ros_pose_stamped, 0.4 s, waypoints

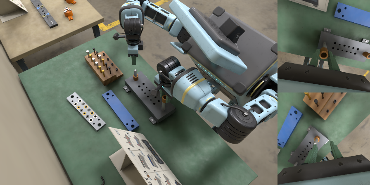R 373 -329 171, 0 0 -100, -64 -77 0, 42. L 400 -56 162, 0 0 -100, -1 -100 0, 27. Base. Camera 816 336 1028, -32 -47 -82, -80 60 -3
right_pose: {position: {x: 0.3728, y: -0.3287, z: 0.1706}, orientation: {x: 0.941, y: -0.338, z: 0.000, w: 0.001}}
right_gripper: {position: 0.0417}
left_pose: {position: {x: 0.3998, y: -0.0557, z: 0.1624}, orientation: {x: -1.000, y: 0.004, z: 0.000, w: 0.002}}
left_gripper: {position: 0.0272}
base: {forward: 0.0000, left: 0.0000, turn_left: 0.000}

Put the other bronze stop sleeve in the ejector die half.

right_pose: {position: {x: 0.3729, y: -0.3280, z: 0.1708}, orientation: {x: 0.941, y: -0.337, z: -0.001, w: 0.001}}
left_pose: {position: {x: 0.4000, y: -0.0598, z: 0.1597}, orientation: {x: -1.000, y: 0.004, z: 0.000, w: 0.000}}
left_gripper: {position: 0.0000}
